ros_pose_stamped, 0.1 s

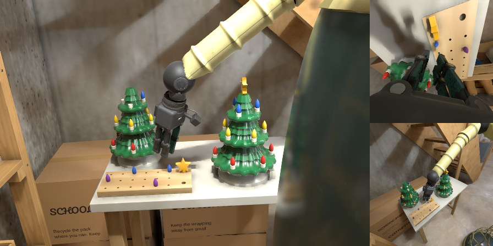R 793 -7 96, 27 16 -95, -54 84 -1, 20. Base. Camera -21 276 504, 85 -37 -36, -42 -91 -6
pose: {position: {x: 0.7931, y: -0.0073, z: 0.0963}, orientation: {x: -0.278, y: 0.947, z: 0.041, w: 0.154}}
gripper: {position: 0.0198}
base: {forward: 0.0000, left: 0.0000, turn_left: 0.000}

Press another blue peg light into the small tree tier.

pose: {position: {x: 0.7883, y: -0.0069, z: 0.0770}, orientation: {x: -0.302, y: 0.940, z: 0.045, w: 0.152}}
